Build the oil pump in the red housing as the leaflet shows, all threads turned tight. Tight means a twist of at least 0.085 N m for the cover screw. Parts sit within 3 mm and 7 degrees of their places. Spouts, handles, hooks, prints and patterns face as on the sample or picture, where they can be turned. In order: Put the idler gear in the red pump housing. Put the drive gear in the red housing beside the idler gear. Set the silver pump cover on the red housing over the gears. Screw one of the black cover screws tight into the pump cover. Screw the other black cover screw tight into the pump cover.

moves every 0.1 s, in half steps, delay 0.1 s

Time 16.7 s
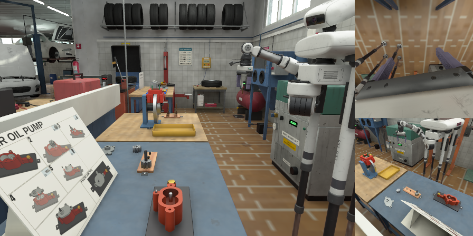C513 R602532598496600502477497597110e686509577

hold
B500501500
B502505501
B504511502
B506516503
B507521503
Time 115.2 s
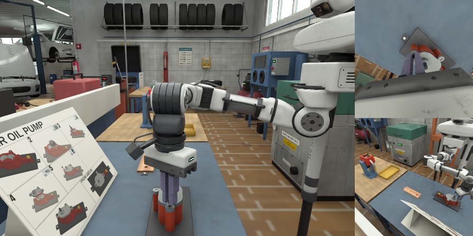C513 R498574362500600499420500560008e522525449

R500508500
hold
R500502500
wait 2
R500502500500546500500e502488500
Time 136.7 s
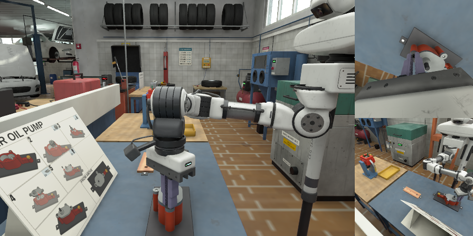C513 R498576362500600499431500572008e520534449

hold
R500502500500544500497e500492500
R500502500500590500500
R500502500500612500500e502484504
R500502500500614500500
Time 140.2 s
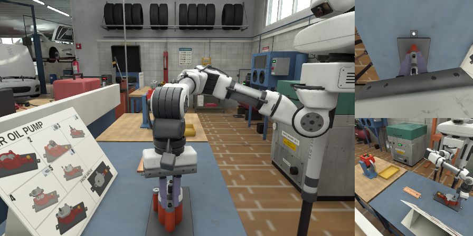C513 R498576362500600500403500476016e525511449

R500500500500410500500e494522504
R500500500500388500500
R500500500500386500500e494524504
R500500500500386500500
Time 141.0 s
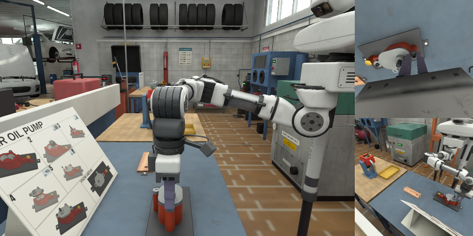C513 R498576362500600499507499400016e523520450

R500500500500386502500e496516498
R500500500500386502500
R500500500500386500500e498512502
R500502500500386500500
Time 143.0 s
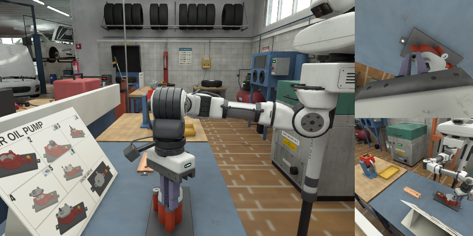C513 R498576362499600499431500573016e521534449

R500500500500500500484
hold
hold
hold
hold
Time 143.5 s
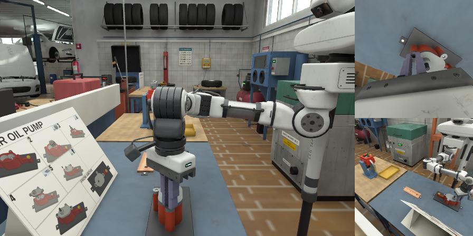C513 R498576362499600499431500572008e521533449

hold
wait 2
R500502500500544498500
R500502500500588498500
R500502500500610498500e500492498
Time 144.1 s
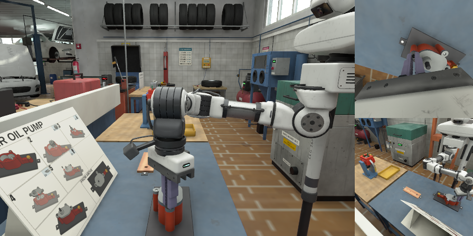C513 R498576362500600499446500584007e521533449

R500502500500612500500
R500502500500614500500e502486504
R500502500500612498500
R500502500500612498500e502490504
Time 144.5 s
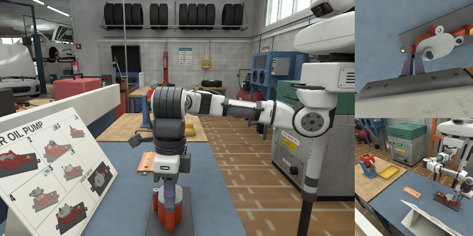C513 R498576362499600499523501597007e521531449

R500502500500612500500
R500502500500614500500e502488502
R500502500500612500500
R500502500500612500500e502486502
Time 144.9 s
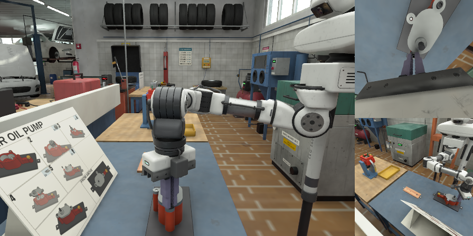C513 R498576362499600499585501552007e521529449

R500502500500612498500
R500502500500612498500e502486500
R500502500500612500500
R500502500500614500500e504482504
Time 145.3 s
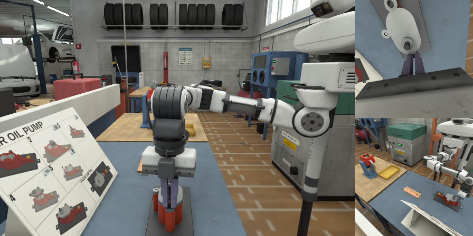C513 R498576362500600500597500476007e521527450

R500502500498614500500
R500502500498612500500e504482504
R500502500500612498500
R500502500500612498500e504480500
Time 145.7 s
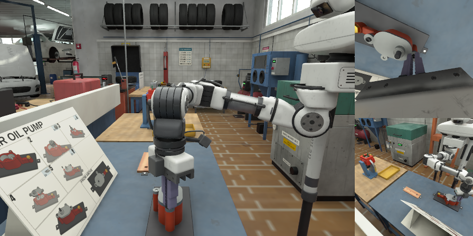C513 R498576362499600499551500414007e522523450

R500502500500612498500
R500502500500612500500e506476502
R500502500500612500500
R500502500500614500500
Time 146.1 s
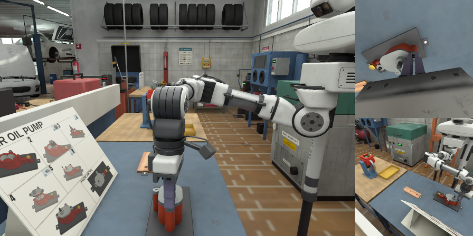C513 R498576362500600499475499403007e523519450

R500502500500606500500e506480500
R500502500500570500500
R500502500500530500500
hold
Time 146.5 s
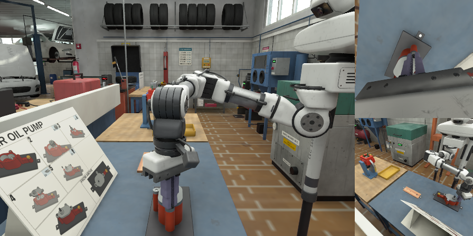C513 R498576362499600500425499433008e524515449

hold
R500502500498502500510
hold
hold
R500500500500502500500
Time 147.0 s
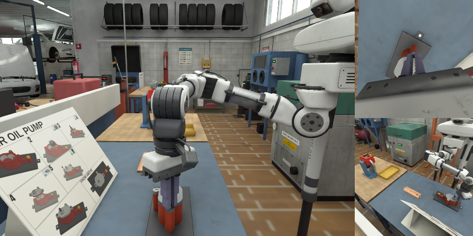C513 R498576362500600499425499434015e524515450

hold
hold
hold
R500488500
R500472500
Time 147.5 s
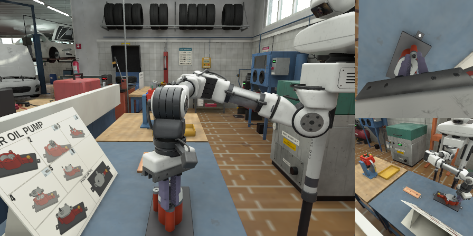C513 R498576362500600499424499435018e524515450

R500450500
R502436496500500500540e510466495
R503428488495500510540e510470501
R507426478489500519540e506488508
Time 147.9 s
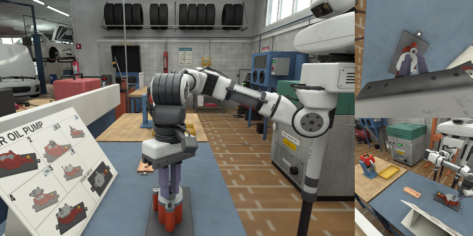C513 R498567362499600499424499435018e525511449

R508424471484500527540e509488511
R508422463482500531540e507488510
R510420461480500535531e504492506
R510424463482500533500e504492502
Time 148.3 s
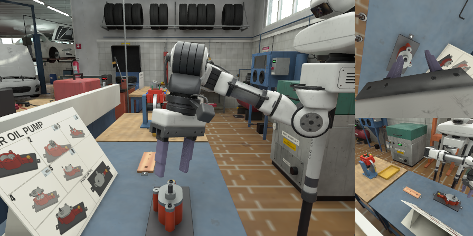C513 R499551356482598489426479436063e527508451

R508442471485500525500e500500498
R507458480489500517500e494510494
R503480490494500508500e494512496
R500494496e498504496
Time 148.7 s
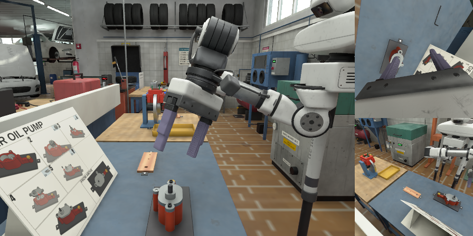C513 R501539350465591479431459440080e527508451

Re500500498
hold
hold
hold
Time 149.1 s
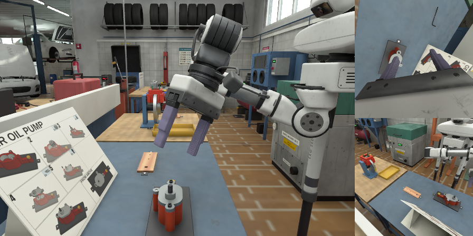C513 R501538349463590478432458440080e526509450

hold
hold
hold
hold
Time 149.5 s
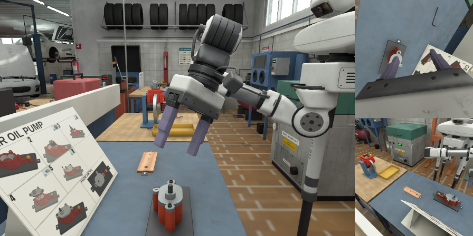C513 R501538350463590478432458440080e526509450

hold
hold
hold
hold
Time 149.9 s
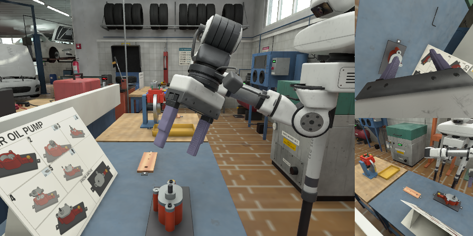C513 R501538350463590478432458440080e526509450

done
